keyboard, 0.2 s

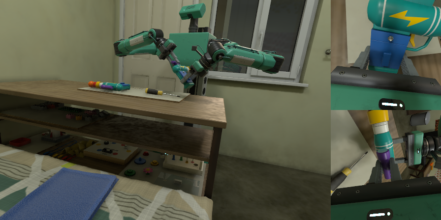R 54 -32 1030, 60 71 -38, 60 -70 -38, 17. L 114 57 964, -59 72 37, 53 -1 85, 64. Camera 921, 2 23 97, 100 -8 0

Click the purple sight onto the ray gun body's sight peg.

R> a10 r12 w5 x17 L> d7 f7 s6 k1 x10
